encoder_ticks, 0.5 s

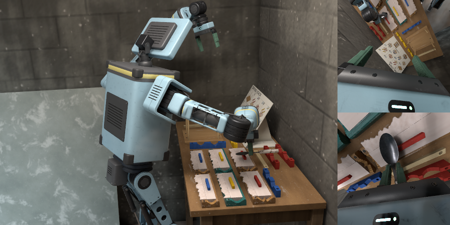R joints 66 69 -68 113 68 -85 91, 403 -382 83, 7 -8 -99, 74 68 -1, 15. L joints 142 -1 -74 61 118 -103 83, 383 -82 589, 14 -25 -96, -13 96 -26, 110. Torso joints 500. Base. Camera -819 -1577 877, 50 81 -32, 84 -54 -5
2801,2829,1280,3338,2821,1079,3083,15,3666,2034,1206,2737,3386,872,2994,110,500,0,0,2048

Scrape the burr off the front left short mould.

2803,2766,1257,3443,2753,1053,3002,0,3666,2034,1206,2738,3386,872,2994,110,500,0,0,2048
